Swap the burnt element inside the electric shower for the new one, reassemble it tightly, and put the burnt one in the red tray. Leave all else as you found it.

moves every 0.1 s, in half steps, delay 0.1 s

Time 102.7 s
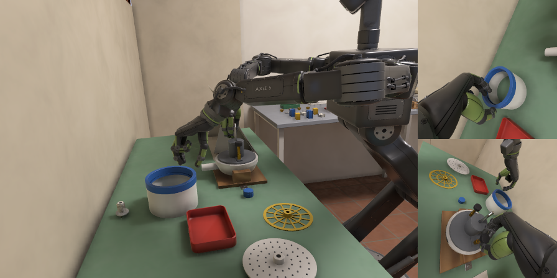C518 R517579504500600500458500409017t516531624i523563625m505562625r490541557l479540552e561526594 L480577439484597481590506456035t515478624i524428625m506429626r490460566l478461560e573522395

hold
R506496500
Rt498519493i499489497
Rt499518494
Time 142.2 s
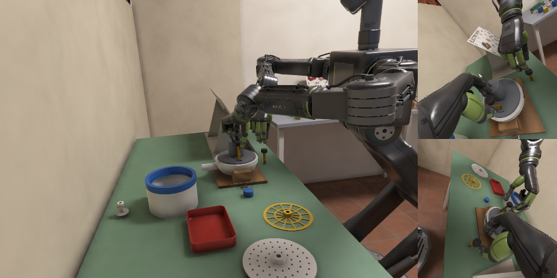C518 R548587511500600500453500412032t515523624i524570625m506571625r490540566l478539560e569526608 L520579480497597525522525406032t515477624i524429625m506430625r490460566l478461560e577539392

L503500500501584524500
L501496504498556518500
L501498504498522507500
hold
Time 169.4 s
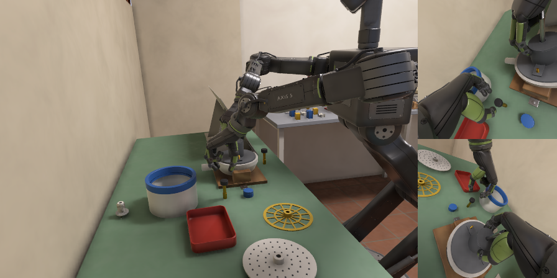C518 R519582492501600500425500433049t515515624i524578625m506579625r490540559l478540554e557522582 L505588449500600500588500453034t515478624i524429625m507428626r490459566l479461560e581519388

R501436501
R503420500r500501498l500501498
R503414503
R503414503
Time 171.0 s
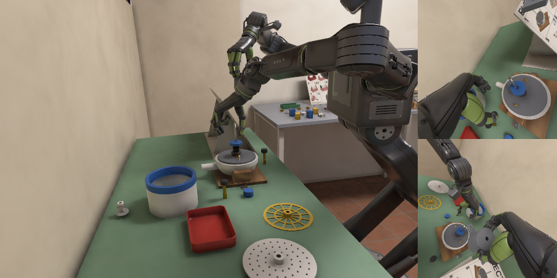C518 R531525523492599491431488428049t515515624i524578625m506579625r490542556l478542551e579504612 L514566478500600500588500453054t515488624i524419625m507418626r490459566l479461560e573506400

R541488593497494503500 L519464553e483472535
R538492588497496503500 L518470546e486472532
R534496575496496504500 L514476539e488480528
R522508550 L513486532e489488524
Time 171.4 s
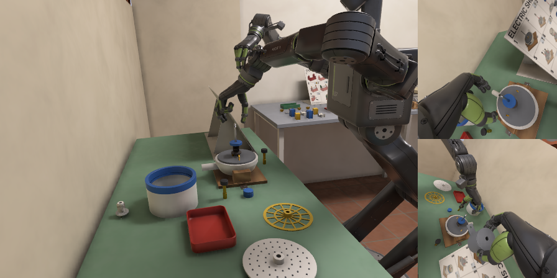C518 R538524542489599487434483426049t515515624i524578625m506579625r490542556l478542551e594511627 L517559489500600500588500453054t515488624i524419625m507418626r490459566l479461560e570500407

R512514527499498501500 L510494526e491492519
R505510509 L507502516
R503502500 L504506504
hold
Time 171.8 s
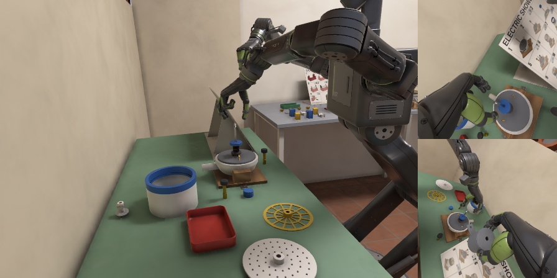C518 R539526546488598486435482426049t515515624i524578625m506579625r490542556l478542551e598514629 L518560493500600500588500453054t515488624i524419625m507418626r490459566l479461560e569499410

hold
L501498499
hold
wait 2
R502498496
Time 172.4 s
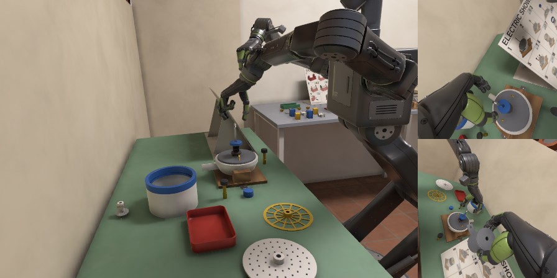C518 R539526546489598486435482426049t515515624i524578625m506579625r490542556l478542551e598514629 L518560493500600500588500453054t515488624i524419625m507418626r490459566l479461560e569499410

L503500497
hold
L503498497
hold
hold
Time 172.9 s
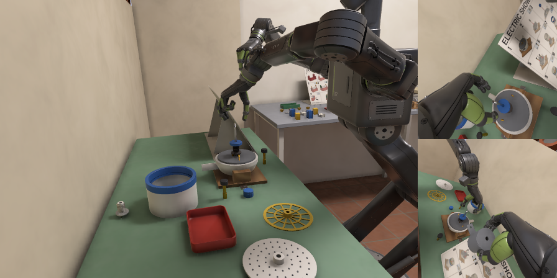C518 R539526546489598486435482426049t515515624i524578625m506579625r490542556l478542551e597513629 L518560493500600500588500453054t515488624i524419625m507418626r490459566l479461560e569500410

L501526499
L500554497
L501568499
L503566497e486528505
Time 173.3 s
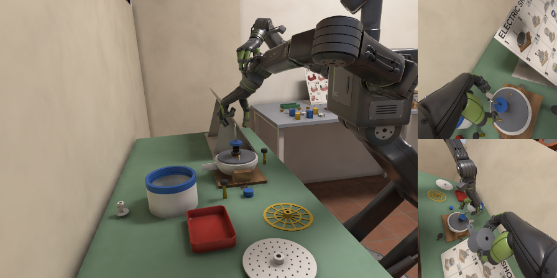C518 R539526546489598486435482426049t515515624i524578625m506579625r490542556l478542551e597513629 L518570493500600500588500453054t515488624i524419625m507418626r490459566l479461560e566504410

L503558497e488522505
L501546499
L501532499
L503522497500500500500
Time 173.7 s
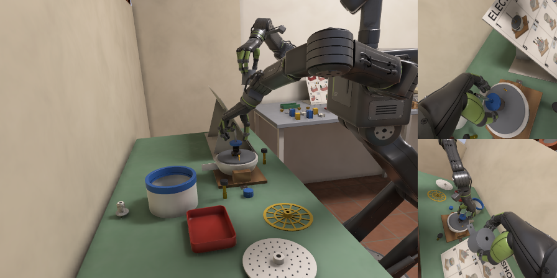C518 R539526546489598486435482426049t515515624i524578625m506579625r490542556l478542551e597514629 L518581493500600500588500453054t515488624i524419625m507418626r490459566l479461560e564509411

L501510499
hold
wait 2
Lt500493500i500505500m500506499
hold
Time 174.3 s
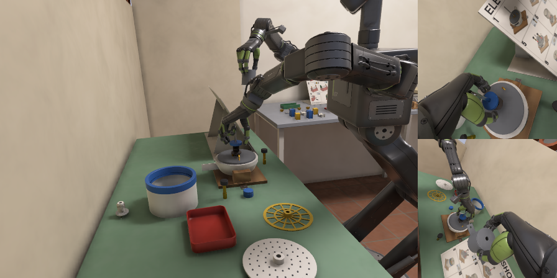C518 R539526546489598486435482426049t515515624i524578625m506579625r490542556l478542551e597514629 L518582493500600500588500453054t515488624i524419625m507418626r490459566l479461560e564510411

Li500505500m500505500
Lt500496500i500504500m500504500
Lt500496500i500504500m500504500
Li500504500m500505500
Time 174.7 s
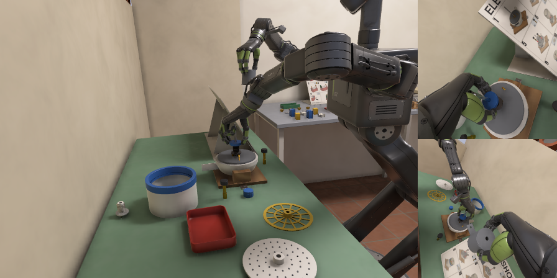C518 R539526546489598486435482426049t515515624i524578625m506579625r490542556l478542551e597514629 L518582493500600500588500453039t515480625i524426625m507426625r490459566l479461560e564510411

Lt500501500i500499500m500505500
Lt501493499i499502500m500502500r500500499l500500499
Lt501484497i499506499m500505498r500500497l500500498
Lt501483497i499507499l501500497
L503480497t500488498i500505499r500500497
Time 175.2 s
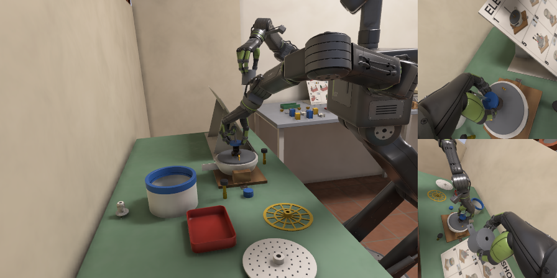C518 R539526546489598486435482426049t515515624i524578625m506579625r490542556l478542551e597514629 L518582493500600500588500453037t515479624i524427625m507427625r490459565l479461558e564510411

L503448497t501487497i499507499m499507498r500500497l501499497
L501422499t501486497r500500497
L503410500t501484497i499509499m499509498r500500497l500500498e518456499
L507414490t501483496i499509498r500500497l500500498e524458491
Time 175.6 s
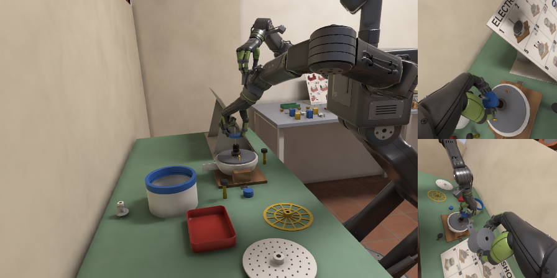C518 R539526546489598486435482426049t515515624i524578625m506579625r490542556l478542551e597514629 L518570492500600500588500453036t515478624i524427625m506427625r490460561l479460555e567503410

L515422478t501482496i499510498m500510497l500500498e531468477
L526464457t500481495m500511496r500499497l500499498e533492462
L536522442t501480495i499510498l500499498e533520445
L541564432t501479495i499511498e533540439
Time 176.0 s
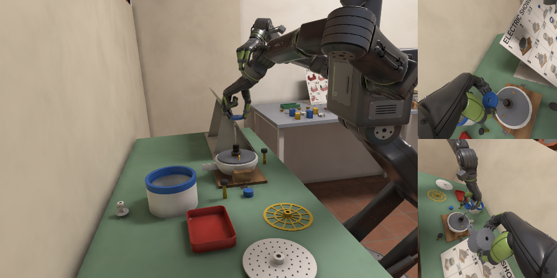C518 R539526546489598486435482426049t515515624i524578625m506579625r490542556l478542551e597514629 L522559486500600500588500453035t515478624i524428625m506428625r491459558l479460552e574501402

L541578432m500511497r499499499l500499499e535550438
L539580433e537550443
L541580435e541550448
L540578438r500499499e546552449
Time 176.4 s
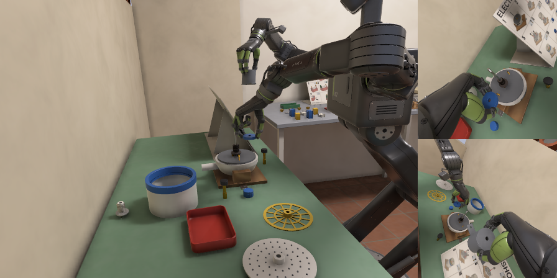C518 R539526546489598486435482426049t515515624i524578625m506579625r490542556l478542551e597514629 L531576472500600500588500453035t515478624i524428625m506428625r490458557l478459551e583512389

L539578439e548552455
L535578443e547552462
L529574451e542556469
L523568463e532548478
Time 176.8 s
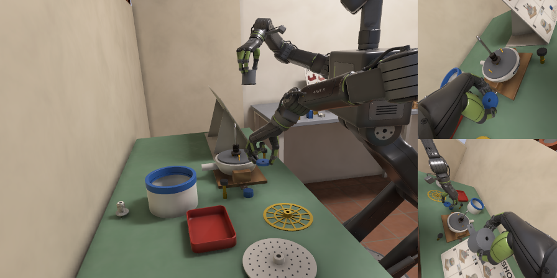C518 R539526546489598486435482426049t515515624i524578625m506579625r490542556l478542551e597514629 L539594459500600500588500452035t515478624i524428625m506428625r490458556l478459551e593524380

L517564474
Rt501523495i497489498m501489497 L510556485
L506548495
L503536497
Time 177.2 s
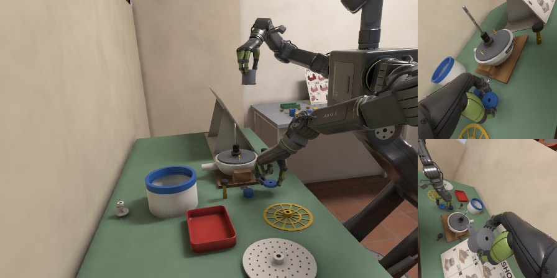C518 R539526546489598486435482426049t515515624i523578625m507579625r490542556l478542551e597513629 L542608454500600500588500452035t515478624i524428625m506428625r490457556l478459551e595530379

L503524500
L503512500
hold
hold
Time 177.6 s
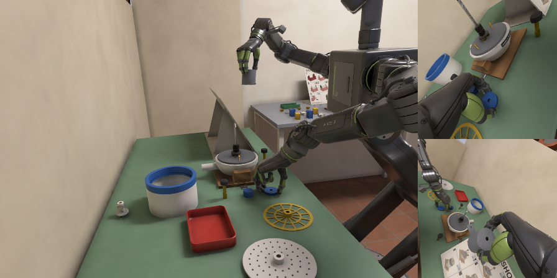C518 R540526546488598486435482426049t515515624i523578625m507579625r490542556l478542551e597513629 L542612454500600500588500452035t514478624i524428625m506428625r490457556l478459551e594531379

hold
Lt501483496i499507498m500508497
L501504499t500494499i500503499m500503499
Lt500501500i500499500m500499500
L500496497t500503500i500497500m500497500
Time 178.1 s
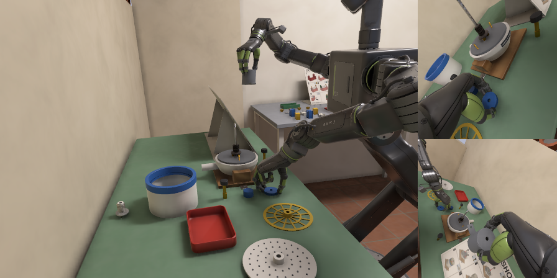C518 R539526546489598486435482426049t515515624i523578625m507579625r490542556l478542551e597513629 L542612454500600500588500452036t514479624i524428625m506427625r490457556l478459551e594531379

L501468499t500505500i500495500m500495500
L500434503t501510500i500490500m500490500r500500503l500500503
L497410511t501508500i500493500m500494500r500501504l500501503e510462496
Rt500523496i499489499 L491400522t501504500r500502507l501502506
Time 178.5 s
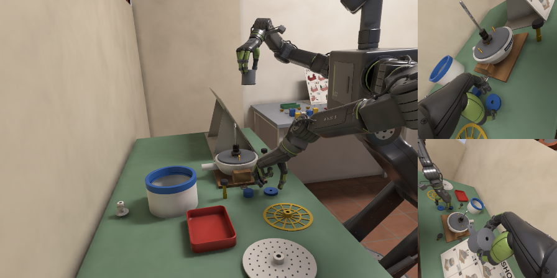C518 R539526545489598487435482426049t515515624i523578625m507579625r490542556l478542551e597513629 L541603454500600500588500453052t514486624i524420625m506419625r490458558l478459552e597527378

L482402536l500502504
L476408547r500499503l500500503
L470412553r500500502l500500502e452448537
L467416558r500500502e447444546
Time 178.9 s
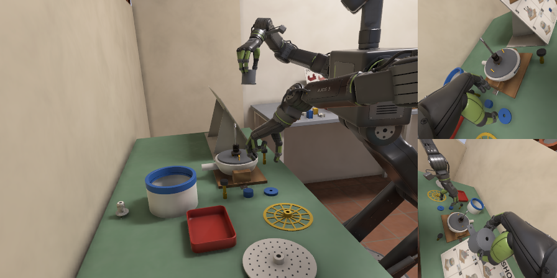C518 R539526546489598486435482426049t514515624i523578625m507579625r490542556l478542551e597514629 L536582463500600500588500452055t515488624i524418625m506418625r490459563l478460557e589517383

L465422565i499501500r500501502e446446553
L462428568l500500501e447450558
L462430568e451454562
L461434569e455456564
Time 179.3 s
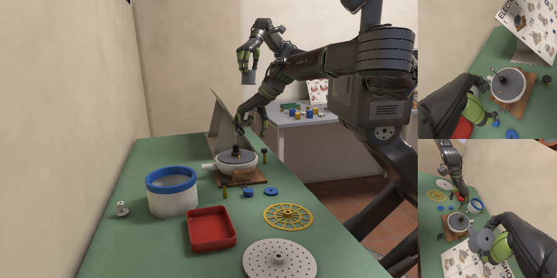C518 R539526546489598487435482426049t514515624i523578625m507579625r490542556l478542551e597514629 L528565477500600500588500453055t515488624i523419625m506418625r490460566l478461559e577505396

Rt503523496m499488498 L461450569
L464474564
L477518543
L489554518
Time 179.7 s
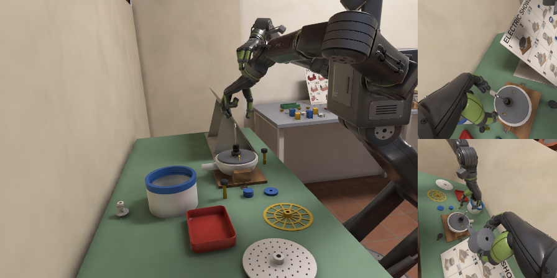C518 R539526546489598486435482426049t515515624i523578626m506579626r490542556l478542551e597514629 L519558491501600499588499452055t515488624i523419625m506418625r490460566l478461559e568501409

L499568501e483528508
L502566496e487526504
L503558497e487528504
L504554499e489528502
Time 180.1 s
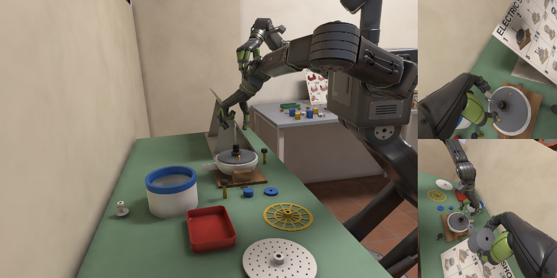C518 R539526546489598486435482426049t515515624i523578626m506579626r490542556l478542551e597514629 L518572492500600500588500453055t515488624i523419625m506418625r490460566l478461559e565507410

L501546499
L501538499
L501532499
L503526497
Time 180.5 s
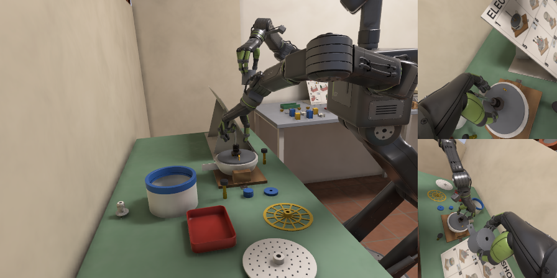C518 R539526546489598486435482426049t515515624i523578626m506579626r490542556l478542551e597514629 L518582493500600500588500452055t515488624i523419625m506418625r490460566l478461559e563512410

L501518499
L501512499
L501506499
hold
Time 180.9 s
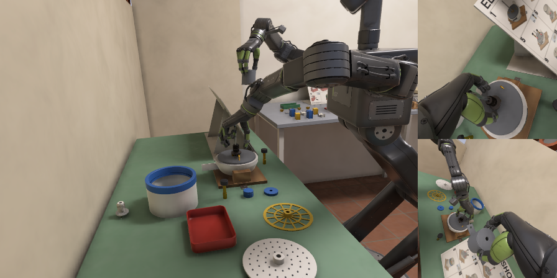C518 R539526546489598486435482426049t515515624i523578626m506579626r490542556l478542551e597514629 L518586493500600500588500452055t515488624i523419625m506418625r490460566l478461559e563515410

hold
Lt500495500i500505500m500505500
hold
Lt500495500i500505500m500505500
Lt500496500i500505500m500505500
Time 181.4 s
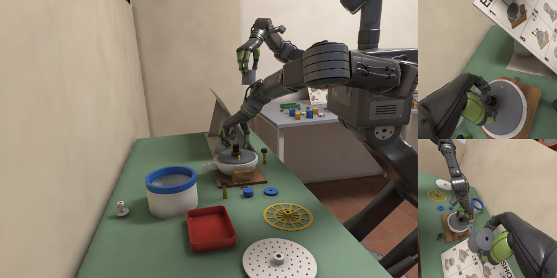C518 R539526546489598486435482426049t515515624i523578626m506579626r490542556l478542551e597514629 L518586493500600500588500453046t515484624i523423625m506422625r490460566l478461559e563515410

Lt500496500i500505500m500505500
Lt500496500i500505500m500505500
Lt500496500i500505500m500505500
Lt500496500i500505500m500505500
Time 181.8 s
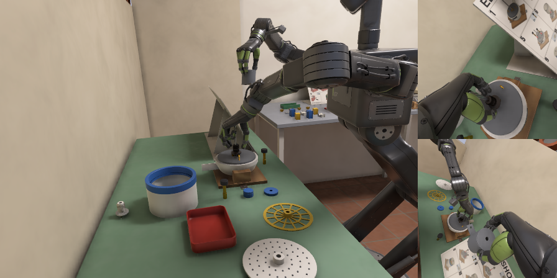C518 R539526546489598486435482426049t515515624i523578626m506579626r490542556l478542551e597514629 L518586493500600500588500453036t515480624i523429625m506428625r490460566l478461559e563515410

Lt500496500i500505500m500505500
Rt501523496i499490499m500489497 Lt500496500i500505500m500505500
Lt500496500i500505500m500505500
Lt500495500i500505500m500505500
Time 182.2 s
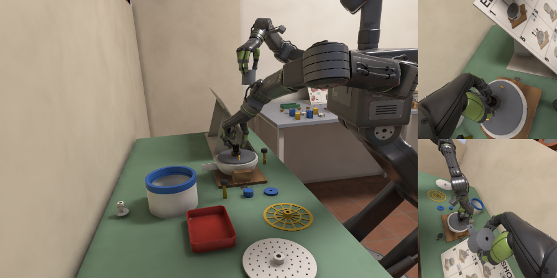C518 R539526546489598486435482426049t515515624i523578626m506579626r490542556l478542551e597514629 L518586493500600500588500453025t515475624i523435625m506435625r490460566l478461559e563515410

Lt500495500i500505500m500505500
Lt500495500i500505500m500505500
Lt499500500i501500500m500503500
Lt501490497i499505498m500505498r500500499
